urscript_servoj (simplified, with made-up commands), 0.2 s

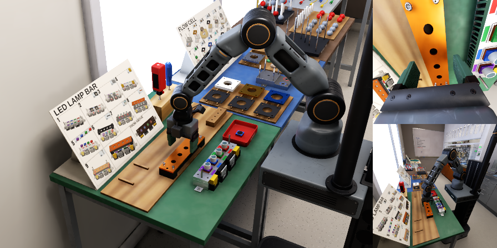R joints -20 38 107 0 36 110, 479 151 74, 0 0 -100, -100 0 0, 75. Torso joints 586. Base. Camera -155 1264 1029, 40 -72 -56, -87 -48 0
servoj([-0.3452, 0.6627, 1.8591, 0.0029, 0.6207, 1.9162])
rq_move(52)
set_torso([0.586])
set_base([0.000, 0.000, 0.0000])

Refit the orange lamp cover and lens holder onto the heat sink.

servoj([-0.3503, 0.7230, 1.8464, 0.0031, 0.5733, 1.9210])
